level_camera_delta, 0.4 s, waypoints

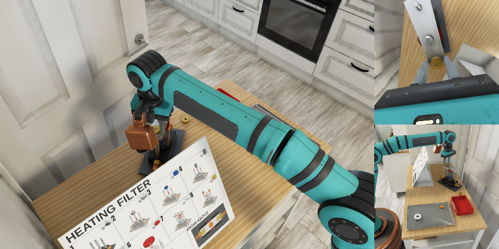R -99 704 601, 0 100 0, 97 0 -25, 38. Camera 893, 0 75 66, 100 0 0

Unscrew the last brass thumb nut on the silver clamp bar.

R500500500500620499500
